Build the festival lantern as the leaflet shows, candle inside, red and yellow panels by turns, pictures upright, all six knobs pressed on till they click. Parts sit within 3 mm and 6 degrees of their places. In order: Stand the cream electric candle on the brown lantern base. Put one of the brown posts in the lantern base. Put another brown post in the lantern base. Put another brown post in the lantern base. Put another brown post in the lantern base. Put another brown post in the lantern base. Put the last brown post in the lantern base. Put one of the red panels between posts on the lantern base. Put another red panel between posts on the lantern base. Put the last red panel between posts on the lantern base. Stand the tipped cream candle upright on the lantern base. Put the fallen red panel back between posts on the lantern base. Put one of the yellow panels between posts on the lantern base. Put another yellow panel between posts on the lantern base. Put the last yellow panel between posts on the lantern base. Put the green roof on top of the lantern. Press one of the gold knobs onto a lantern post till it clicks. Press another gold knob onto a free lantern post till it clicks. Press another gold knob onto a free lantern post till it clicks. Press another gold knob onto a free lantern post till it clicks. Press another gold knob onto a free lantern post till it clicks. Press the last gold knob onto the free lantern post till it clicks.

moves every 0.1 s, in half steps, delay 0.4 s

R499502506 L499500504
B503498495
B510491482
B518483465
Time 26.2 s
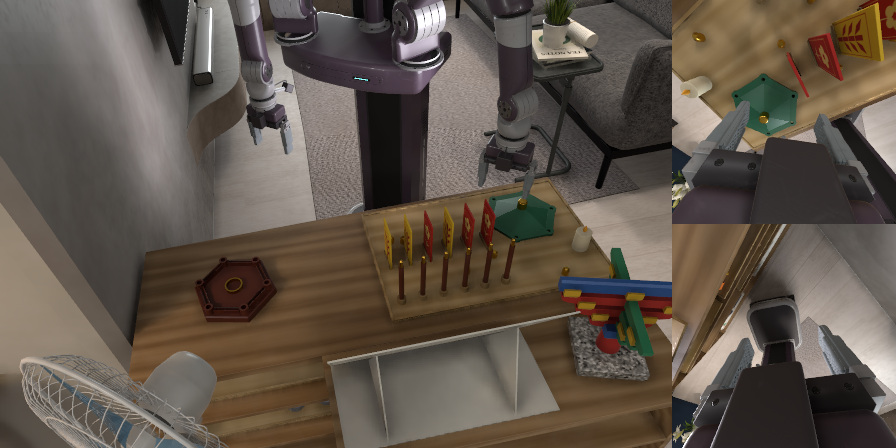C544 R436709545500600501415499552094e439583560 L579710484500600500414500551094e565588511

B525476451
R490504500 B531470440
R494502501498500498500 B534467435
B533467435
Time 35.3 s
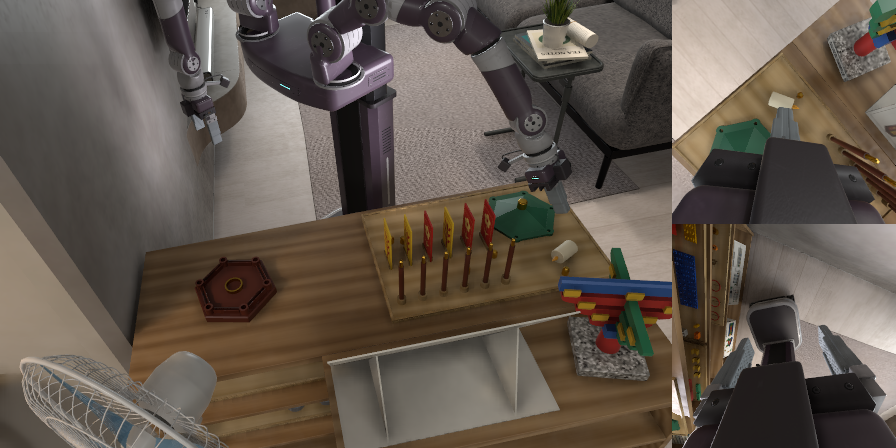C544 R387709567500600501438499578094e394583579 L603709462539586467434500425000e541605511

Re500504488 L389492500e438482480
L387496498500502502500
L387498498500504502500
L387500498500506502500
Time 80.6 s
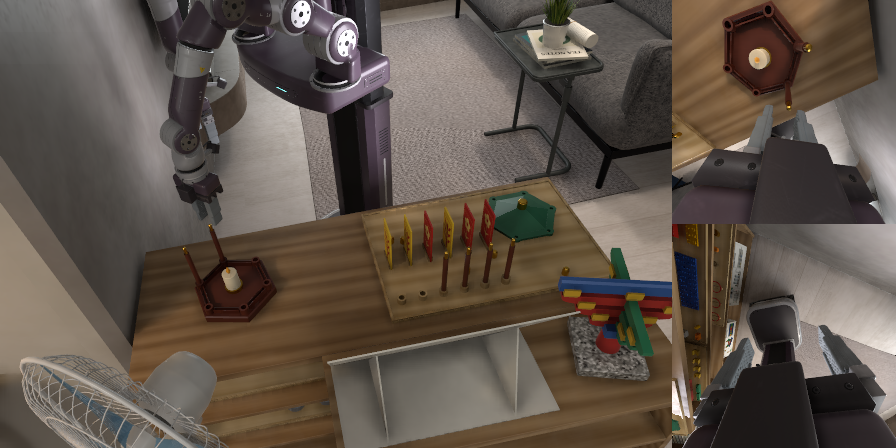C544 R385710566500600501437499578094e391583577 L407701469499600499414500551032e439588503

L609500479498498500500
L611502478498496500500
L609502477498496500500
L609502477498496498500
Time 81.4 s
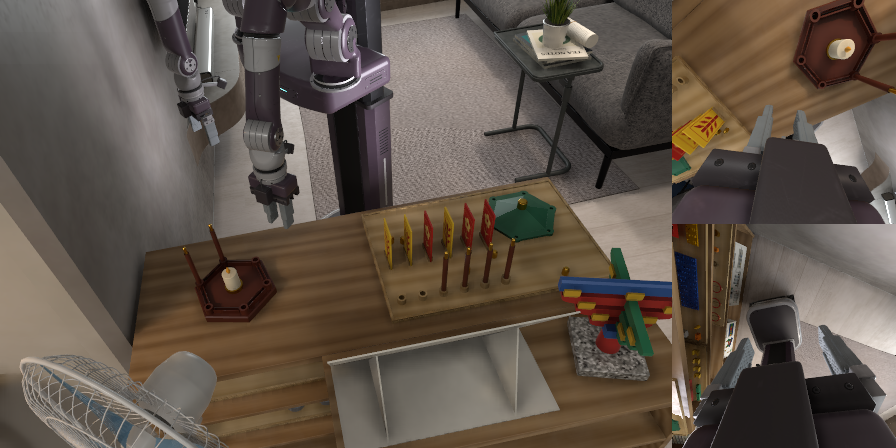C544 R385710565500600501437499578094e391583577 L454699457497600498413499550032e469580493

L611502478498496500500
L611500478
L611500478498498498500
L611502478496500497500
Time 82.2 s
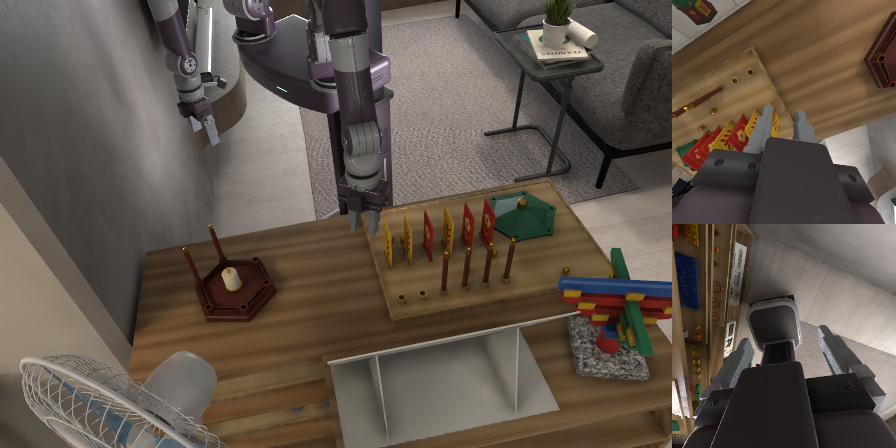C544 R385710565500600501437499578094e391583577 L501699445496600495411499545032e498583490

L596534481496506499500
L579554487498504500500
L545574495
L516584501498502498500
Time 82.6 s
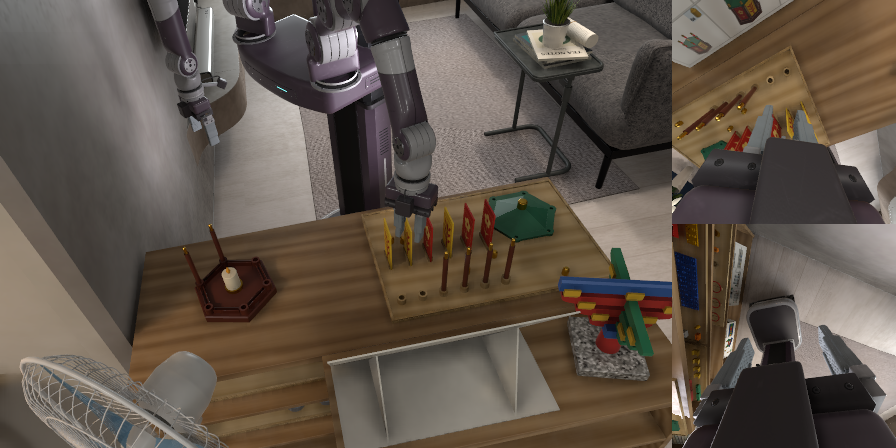C544 R385709565500600501437499578094e391583577 L525700439495600494412499547032e512590488

L501570504
L499546506
L499522506
hold
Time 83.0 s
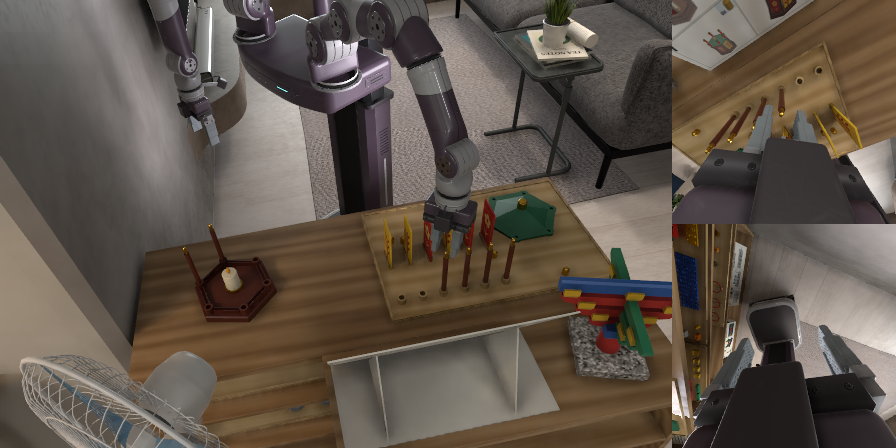C544 R385709565500600501437499578094e391583577 L538713436494600493413498550032e520604484

hold
hold
L499500504500500500468
hold
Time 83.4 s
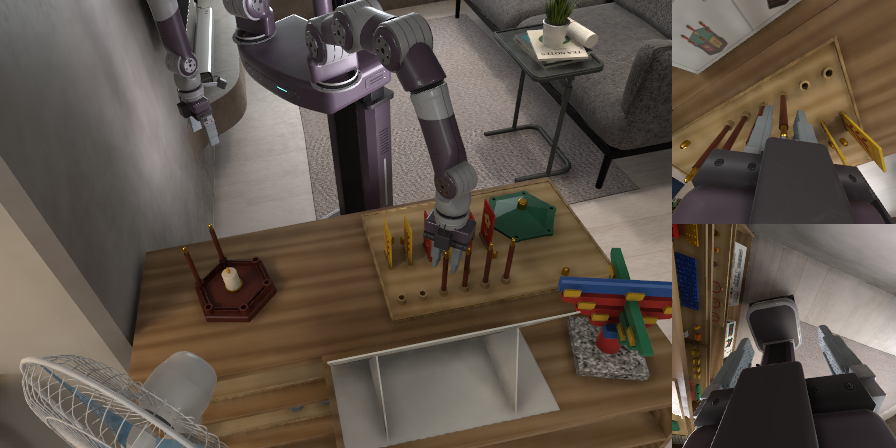C544 R385710565500600501437499578094e391583577 L538721436495600493414499550032e521609482

hold
hold
hold
hold
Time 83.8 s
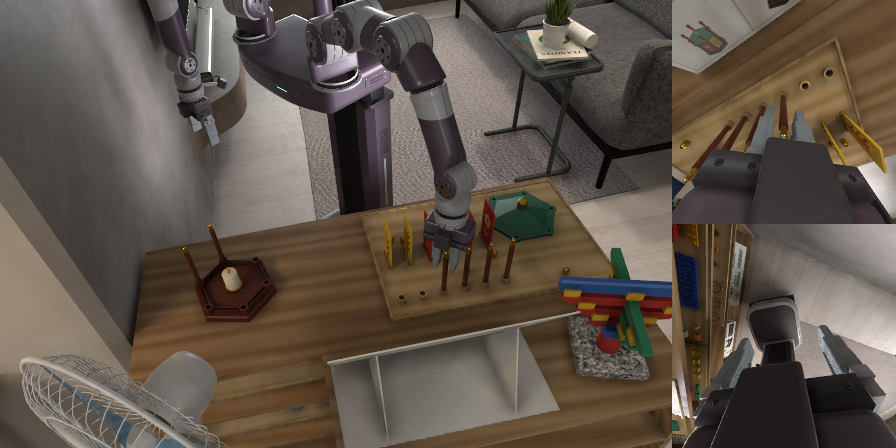C544 R385710565500600501437499578094e391583577 L538721436495600493414500550012e521609482

L499480504
L497456504
L477436502
L453432504
L424452504
L403478500
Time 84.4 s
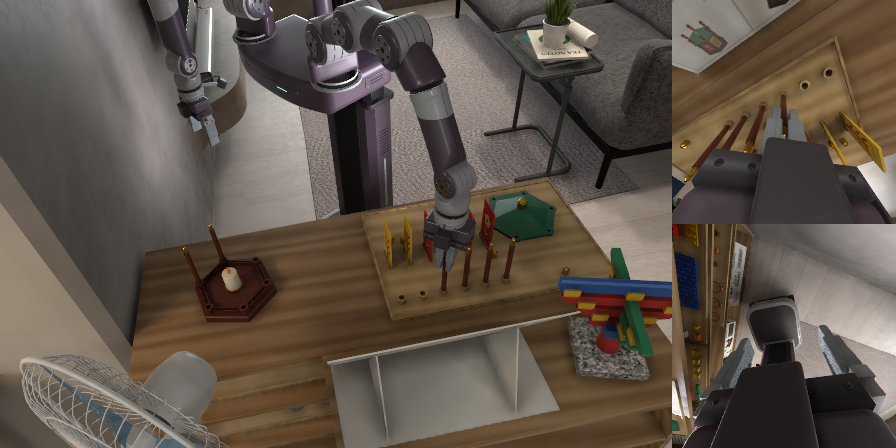C544 R385710565500600501437499578094e391583577 L538718436496600493414500550011e520605484

L393494499
L391500500
L391502500500502502500
L391502500
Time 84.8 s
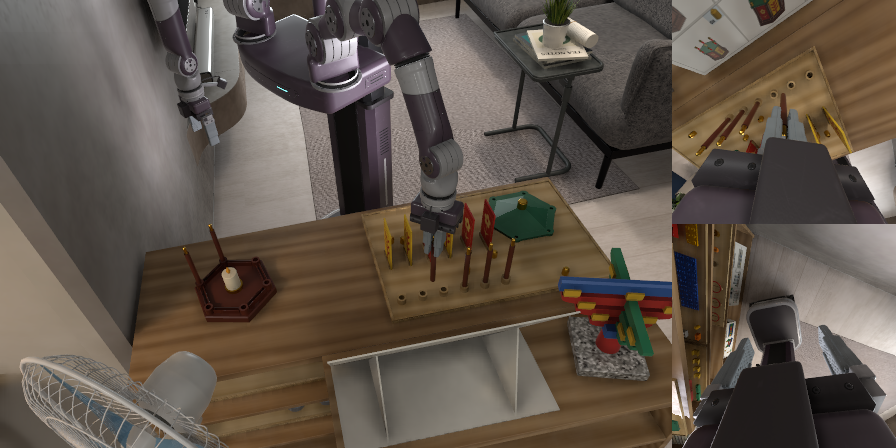C544 R385710566500600501437499578094e391583577 L526707436496600492414500550011e510594485

L390504502500504502500
L391502500
L391502500500504502500
L391502500500504502500
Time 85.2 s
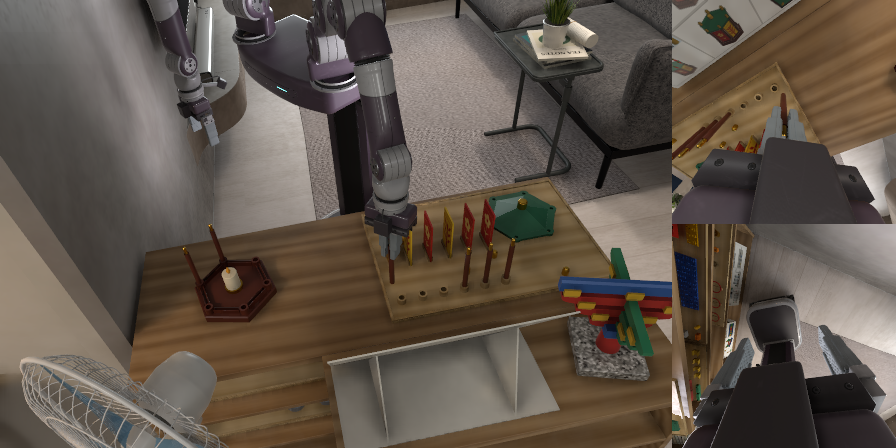C544 R385710565500600501437499578094e391583577 L502707435496600493414500551011e496592483

L391504500500504502500
L391504500
L392502501498502502500
L392502501
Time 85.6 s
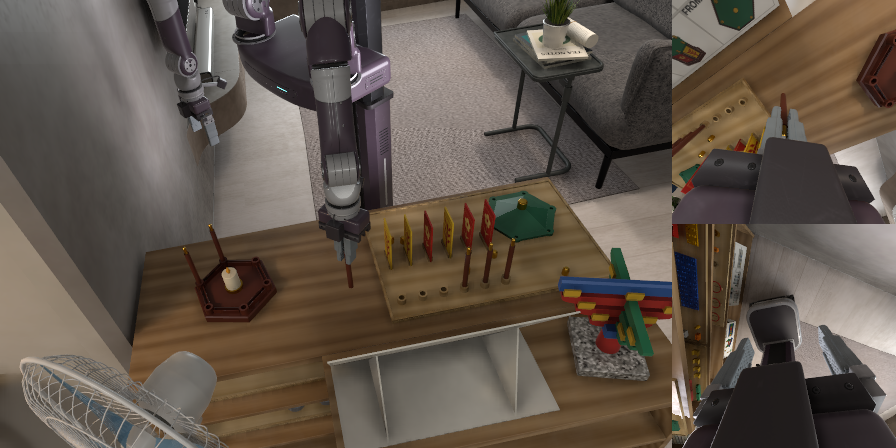C544 R385710565500600501437499578094e391583577 L482707434496600493415500553011e485592482

L391502500
L391502500
L391502500500500500500
L391502500500498500500
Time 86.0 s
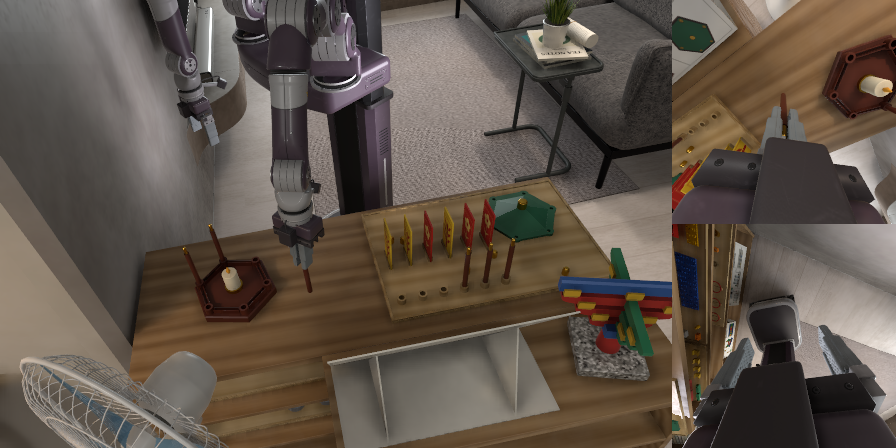C544 R385709565500600501437499578094e391583577 L455708434495600493416500554011e467594483

L391504500
L392504501498496502500
L398502502498494502500
L406502503
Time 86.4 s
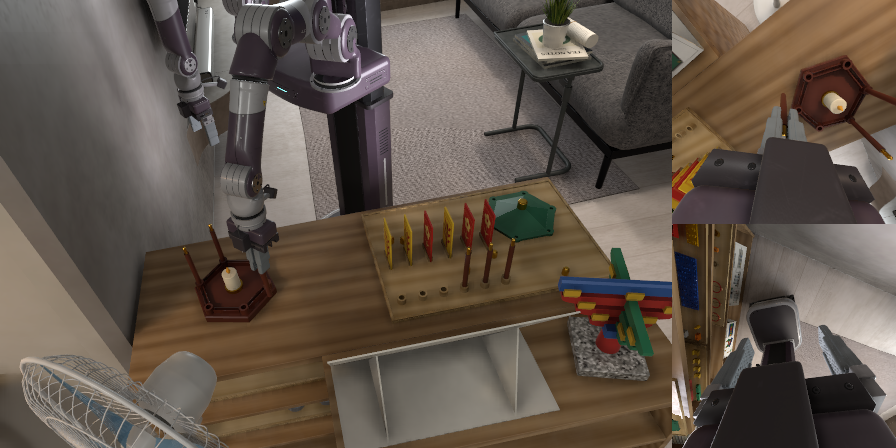C544 R385709565500600501437499578094e391583577 L434708433496600493416500554011e456598484

L429504502500496502500
L455508505
L479512505
L495516505
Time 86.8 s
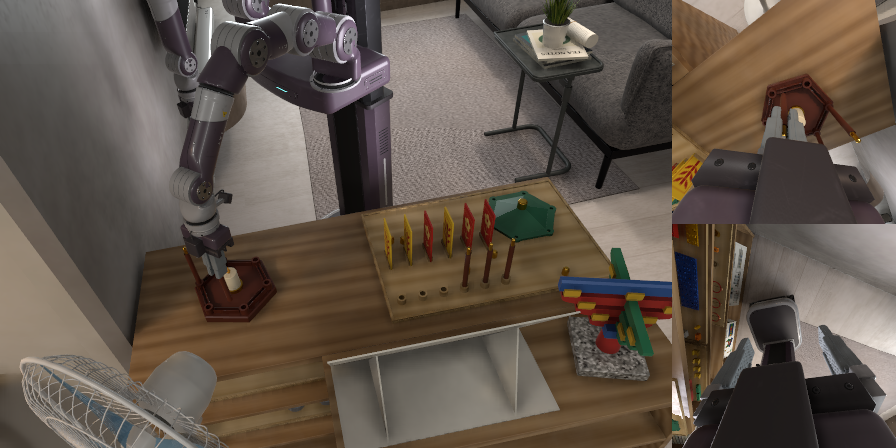C544 R385709565500600501437499578094e391583577 L409708432496600493414501551011e441609486

L501512506
L503508507
hold
hold
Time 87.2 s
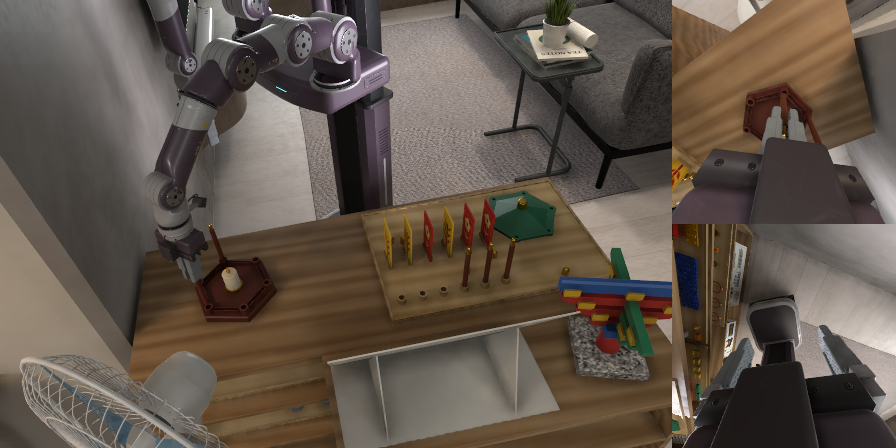C544 R385710565500600501437499578094e391583577 L400710432496600493414500550011e438614486

hold
L503500507
L501502508
L501512508
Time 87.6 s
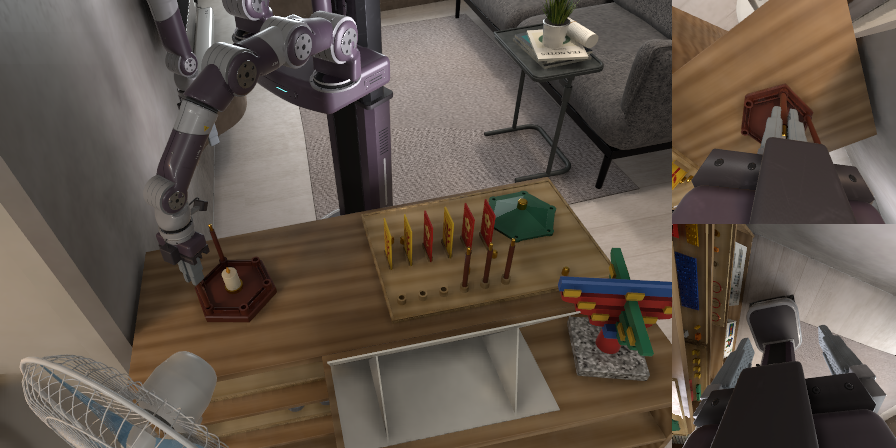C544 R385709565500600501437499578094e391583577 L400712432496600493414500550011e438616486

L503520507
L503514507
hold
hold
hold
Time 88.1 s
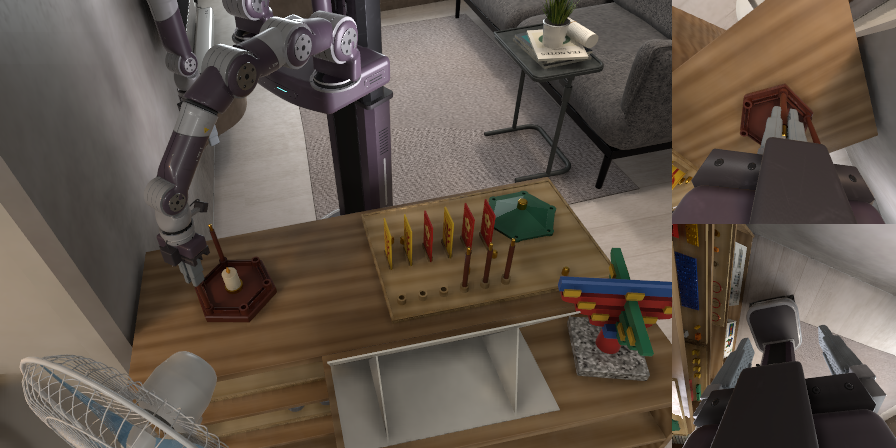C544 R385710565500600501437499578094e391583577 L400715433496600493414500550011e438617486

L503510507
L503520507
L503516507
L503504505500500500521
L503502507
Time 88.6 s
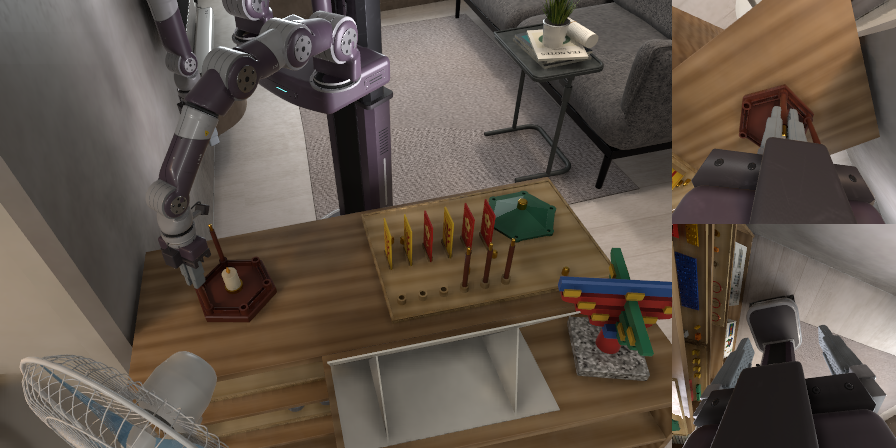C544 R385709565500600501437499578094e391583577 L400715433496600493414500550011e438618486

hold
hold
hold
hold
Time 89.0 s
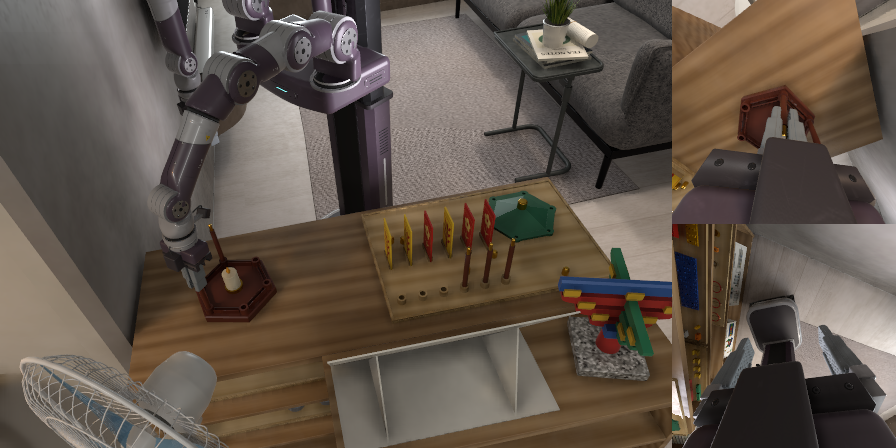C544 R385709565500600501437499578094e391583577 L400718433496600493414500550022e437620485

hold
hold
hold
hold
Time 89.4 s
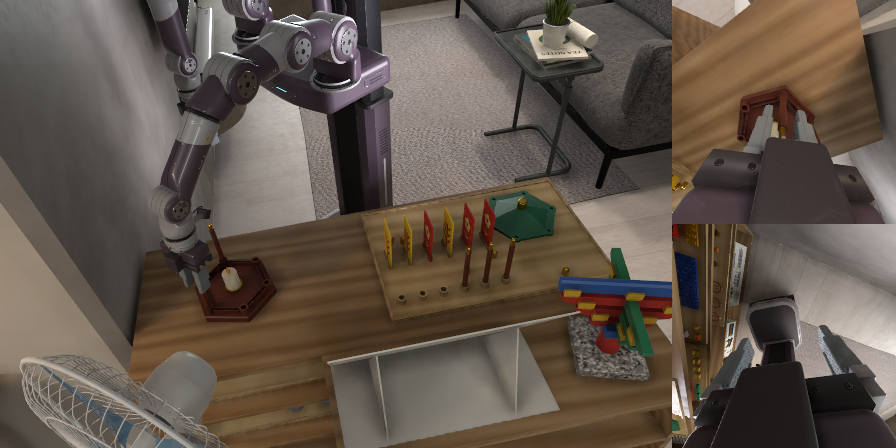C544 R385709565500600501437499578094e391583577 L400719433496600493414500550032e437620486

hold
hold
hold
L503480505
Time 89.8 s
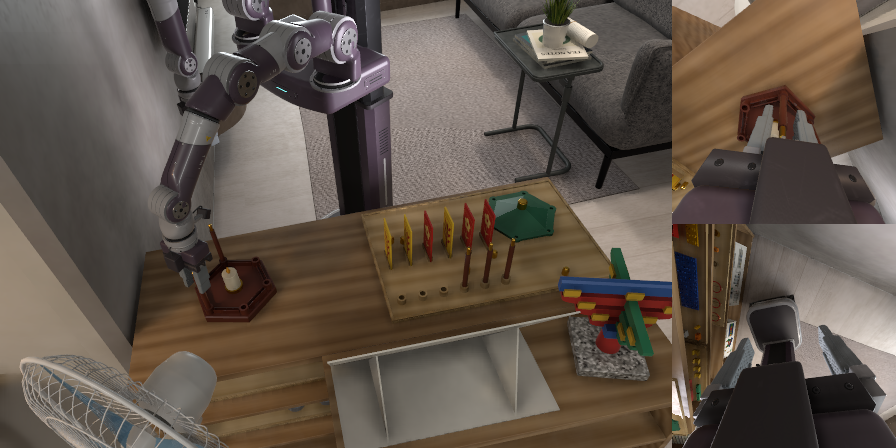C544 R385709565500600501437499578094e391583577 L400719433496600493414500550032e437620486

L503456505
L507428505
L519412507
L550424506500502500500
L584446508500504498500
L602470509502506498500
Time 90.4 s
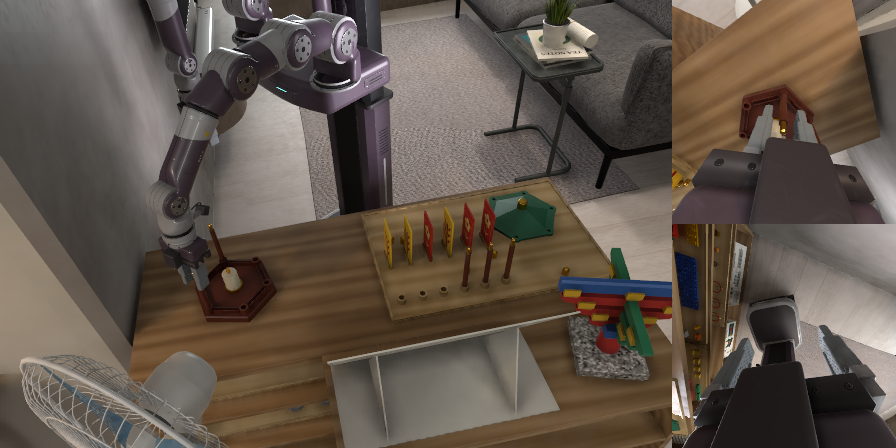C544 R385710565500600501437499578094e391583577 L400714433496600493414500550032e438617486

L610484508502506498500
L612492508502504498500
L612494510
L612498510503502496500
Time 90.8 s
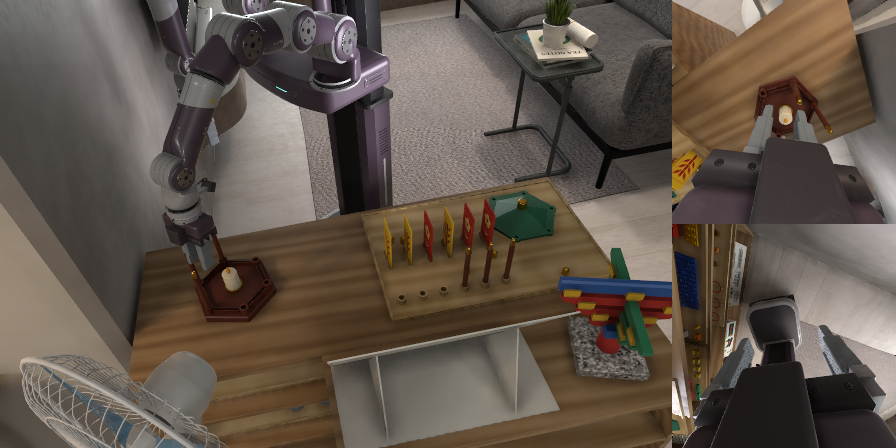C544 R385710565500600501437499578094e391583577 L412698433495600492415500552032e448597488

L612500510
Re502506490 L612500510e555500475
L612498508502498498500
L612500508
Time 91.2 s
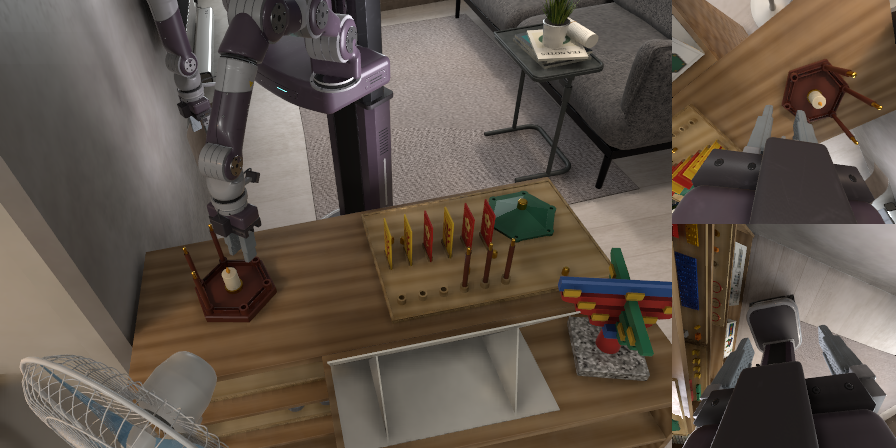C544 R385710565500600501437499578094e391583577 L436696434495600494416499554032e461589488

L612500510503498496500
L612500510501496496500
L610500510500496498500
L612498508502496498500
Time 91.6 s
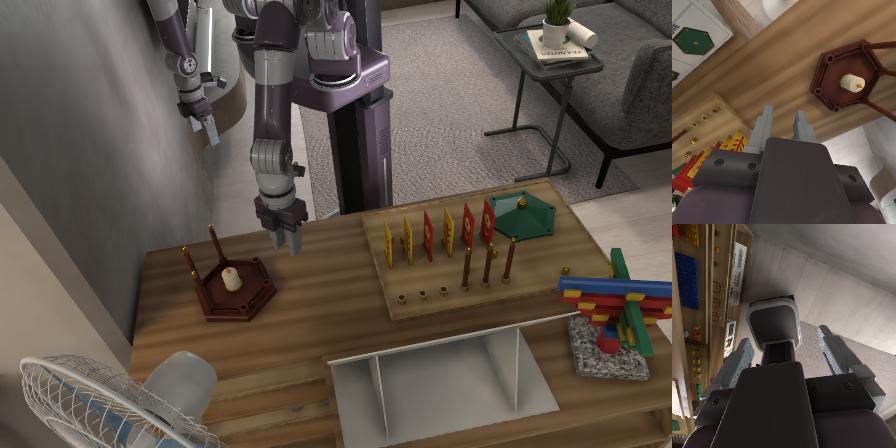C544 R385709565500600501437499578094e391583577 L457696435496600495416499554032e471586487

L612500508503496496500
L612500508
L612500508500498498500
L612500510500496498500
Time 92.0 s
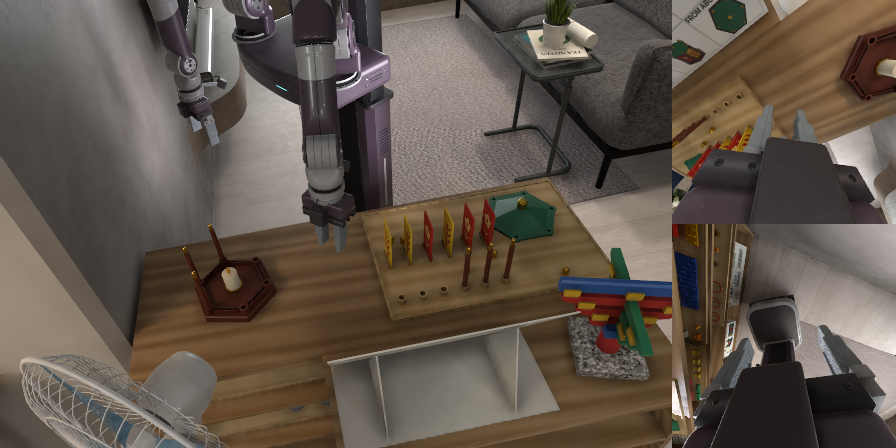C544 R385710565500600501437499578094e391583577 L484696436497600496415499552032e488584487

L612500510
L612502508503498496500
L612506508
L610514508
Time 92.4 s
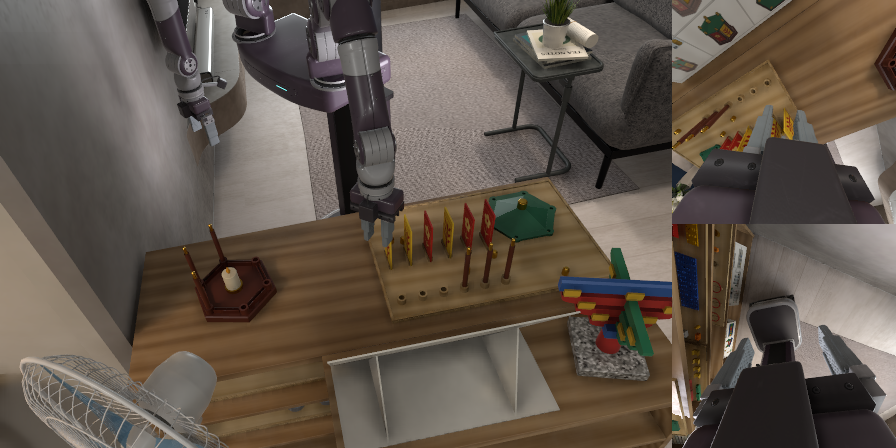C544 R385710565500600501437499578094e391583577 L505696437498600497414499551032e498585487

L606526509500500498500
L594550509
L576572508501502496500
L543584507
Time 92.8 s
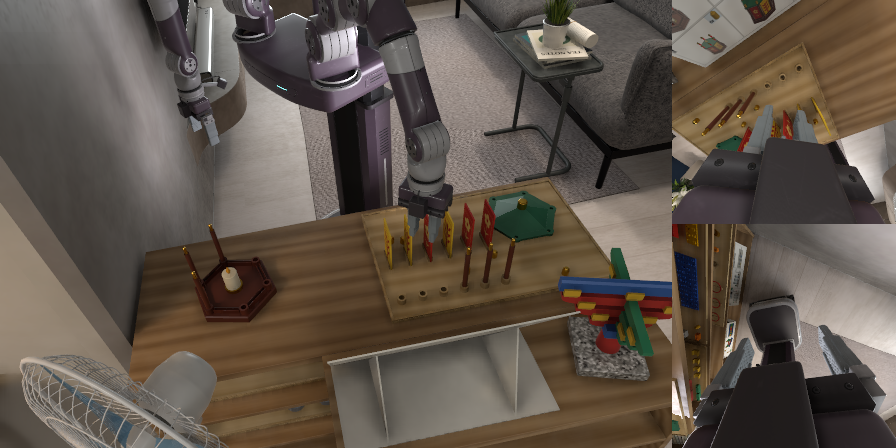C544 R385710565500600501437499578094e391583577 L532697438498600499413499549032e514591488

L515584507
L503568505
L499544504
L499520506498500500500
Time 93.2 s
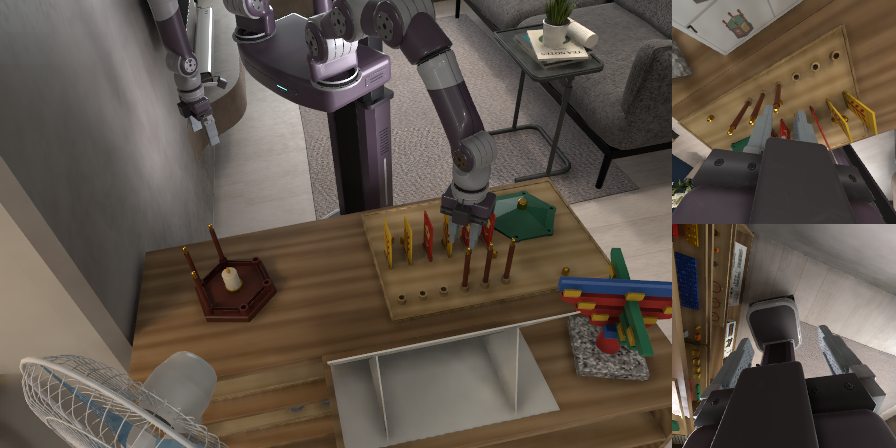C544 R385709565500600501437499578094e391583577 L550709438499600500413499550032e524605486

L499506506
hold
hold
L499502506
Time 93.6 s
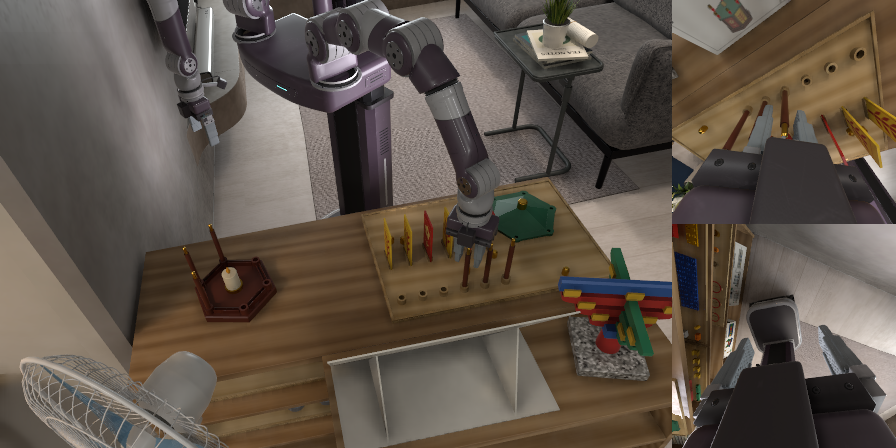C544 R385710565500600501437499578094e391583577 L551721438500600500413500550032e526613484

L499504506500500500468
L499502506
hold
hold
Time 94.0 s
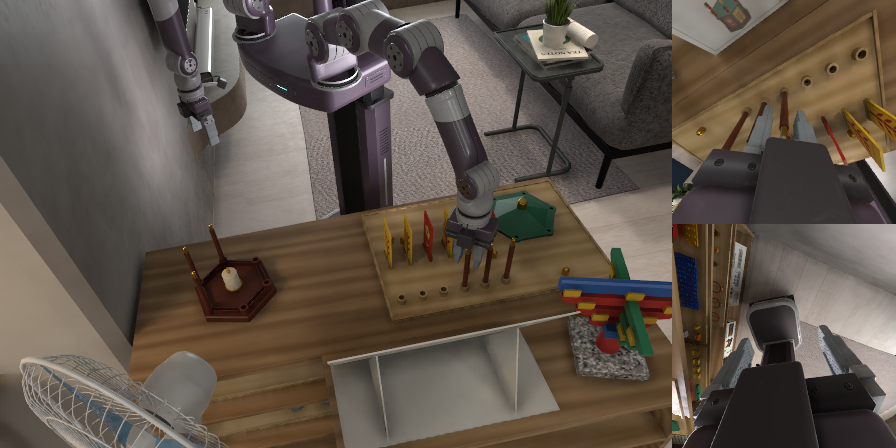C544 R385710565500600501437499578094e391583577 L551722439500600499413500550032e526613484

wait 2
L499478506
L493454505
L470438511
L440438519502502500500
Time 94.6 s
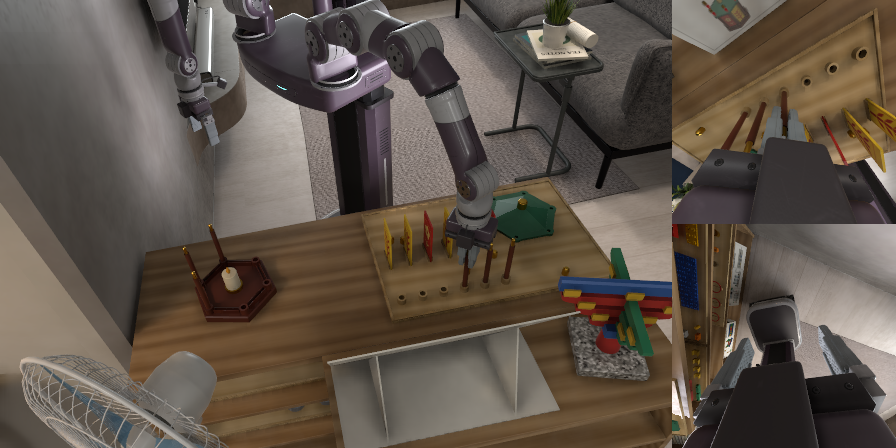C544 R385710565500600501437499578094e391583577 L551722439500600499413500550011e526613484

L415452523
L400474526
L394490527
L392498527
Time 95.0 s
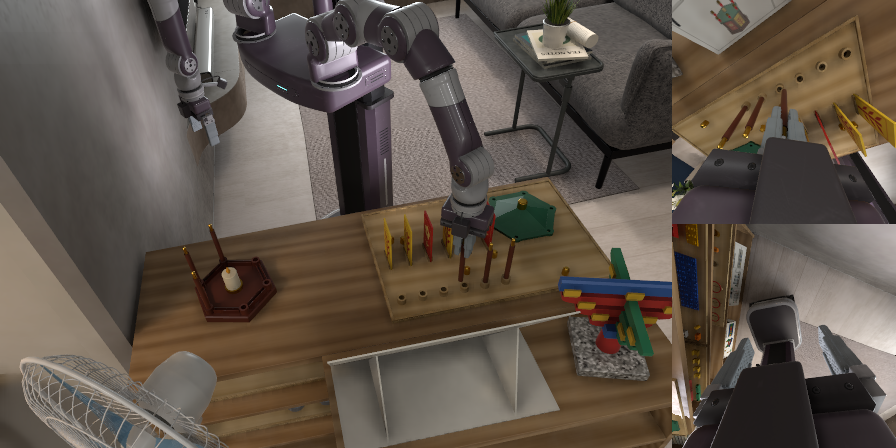C544 R385709565500600501437499578094e391583577 L546712440500600499413501550011e523605485

L392502529
L392502529
L392502529
L392502529
